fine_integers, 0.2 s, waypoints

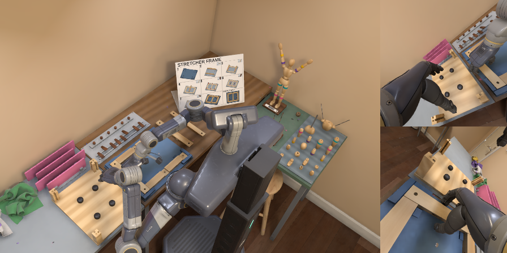R 410 180 15, 5 2 -100, 3 100 2, 59, tips 15 7 124, 24 81 125, 7 81 125, -10 41 65, -22 40 58. L 348 322 202, 0 0 -100, -100 0 0, 96, tips 15 12 123, 21 -106 124, 4 -106 125, -13 -107 122, -28 -104 102. Base. Camera -337 828 1571, 37 -54 -76, -76 -64 9
40961,18038,1507,432,30873,310,5860,1452,745,12413,2361,8118,12527,666,8090,12493,-1005,4095,6539,-2176,3977,5768,34763,32165,20250,22191,-22187,-4,9600,1503,1200,12308,2110,-10567,12423,400,-10620,12530,-1255,-10691,12154,-2815,-10437,10222,0,0,0

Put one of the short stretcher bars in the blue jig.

40945,17963,1636,435,30873,330,5706,1552,945,12413,2356,8111,12529,664,8098,12488,-1006,3999,6573,-2099,3965,5856,34758,32152,20258,22190,-22184,1,9600,1503,1200,12308,2110,-10567,12423,400,-10620,12530,-1255,-10691,12154,-2815,-10437,10222,17,-6,2
